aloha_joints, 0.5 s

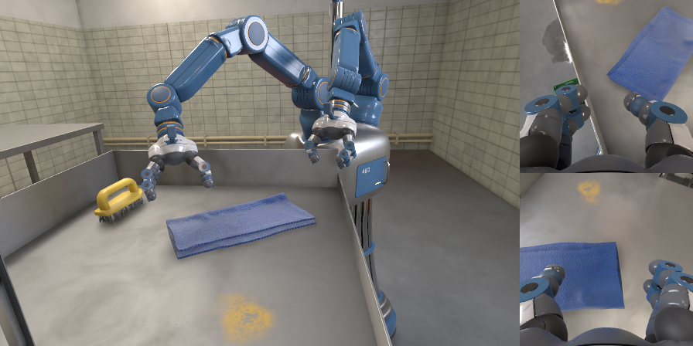R joints 86 31 -1 76 52 49 -10, 201 -766 1043, 63 -20 -75, -34 -94 -4, 101, tips 0 -63 116, 15 61 118, -15 61 118. L joints -78 67 -24 81 43 16 56, 330 -428 1064, 29 -58 -76, -90 -44 0, 42, tips 0 33 116, 15 -32 117, -15 -32 118. Torso joints 253. Camera 812 -989 1275, -77 56 -32, 60 80 -4
[-1.359, 1.178, -0.413, 1.408, 0.753, 0.277, 0.974, 0.37, 0.000, 0.033, 0.116, 0.015, -0.032, 0.117, -0.015, -0.032, 0.118, 1.494, 0.548, -0.014, 1.327, 0.916, 0.859, -0.179, 0.88, 0.000, -0.063, 0.116, 0.015, 0.061, 0.118, -0.015, 0.061, 0.118, 0.253]

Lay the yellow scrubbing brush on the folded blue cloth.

[-1.352, 1.149, -0.407, 1.448, 0.752, 0.262, 0.961, 0.37, 0.000, 0.034, 0.116, 0.016, -0.031, 0.117, -0.015, -0.032, 0.118, 1.525, 0.530, -0.030, 1.332, 0.930, 0.858, -0.166, 0.68, 0.000, -0.050, 0.116, 0.015, 0.048, 0.118, -0.015, 0.050, 0.118, 0.253]
